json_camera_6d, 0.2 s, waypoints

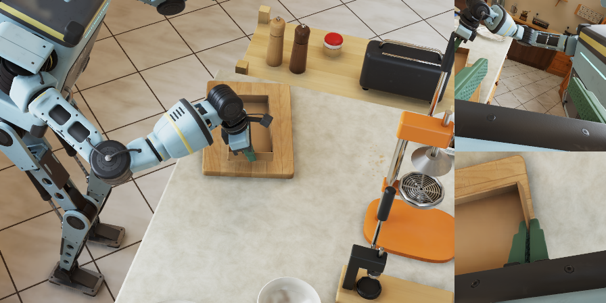R 64 11 1992, 33 62 71, 2 75 -67, 2. L -93 -456 2120, -31 74 -60, -94 -33 7, 110. Camera 1566, 4 -67 -74
{"right": {"position": [0.064, 0.011, 1.992], "rotation": [0.944, -0.231, -0.236, 0.015, 0.746, -0.666], "gripper": 0.002}, "left": {"position": [-0.093, -0.456, 2.120], "rotation": [0.146, -0.581, -0.801, -0.941, -0.332, 0.070], "gripper": 0.110}}

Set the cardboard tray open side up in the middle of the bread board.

{"right": {"position": [0.063, -0.012, 2.024], "rotation": [0.944, -0.218, -0.247, -0.002, 0.746, -0.666], "gripper": 0.000}, "left": {"position": [-0.093, -0.456, 2.120], "rotation": [0.146, -0.581, -0.801, -0.941, -0.332, 0.069], "gripper": 0.110}}
